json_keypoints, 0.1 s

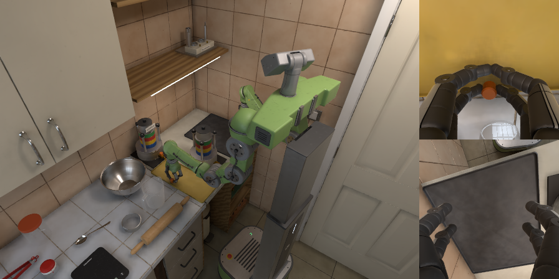R 445 -295 190, 0 0 -100, 8 100 -1, 105, tips 19 -61 146, 18 61 146, -18 61 147, -18 -61 147. L 520 267 33, 0 -1 -100, -100 -8 0, 0, tips 18 8 142, 18 -3 140, -18 -16 146, -18 17 145. Base. Camera -390 875 1221, 54 -55 -63, -71 -71 0
{"right": {"points": [445.4, -294.1, 309.8, 440.1, -357.2, 190.2, 449.8, -232.2, 189.5], "thumb": [18.8, -60.8, 146.3], "index": [18.4, 60.6, 146.5], "middle": [-18.4, 61.0, 147.2], "ring": [-18.4, -61.0, 146.8]}, "left": {"points": [519.1, 267.9, 153.3, 509.6, 266.3, 33.2, 529.6, 267.9, 33.3], "thumb": [18.3, 8.1, 141.8], "index": [18.4, -3.5, 140.3], "middle": [-18.4, -16.0, 145.7], "ring": [-18.4, 16.9, 145.3]}, "base": [0.0, 0.0, 0.000]}

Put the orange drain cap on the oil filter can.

{"right": {"points": [444.9, -294.1, 310.0, 439.6, -357.3, 190.4, 449.3, -232.1, 189.7], "thumb": [18.4, -61.2, 146.2], "index": [18.4, 60.9, 147.3], "middle": [-18.4, 61.4, 147.1], "ring": [-18.4, -61.7, 146.7]}, "left": {"points": [497.2, 247.8, 169.7, 487.6, 247.4, 49.6, 507.6, 247.0, 49.7], "thumb": [18.3, -0.4, 137.5], "index": [18.4, 8.2, 133.6], "middle": [-18.4, 12.4, 130.7], "ring": [-18.4, -11.7, 131.2]}, "base": [0.1, 0.1, 0.000]}
